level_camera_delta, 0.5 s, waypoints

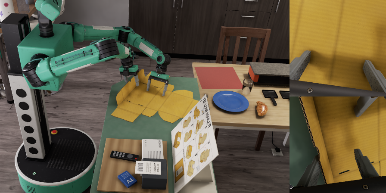R -30 1135 1719, 24 96 -12, 87 -27 -42, 61. L 120 1191 1724, -19 90 -39, -90 0 43, 99. Base. Camera 1208, 2 58 81, 100 -4 0

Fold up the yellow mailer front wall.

R555538473505500509499 L497511500501501501501 B500500500
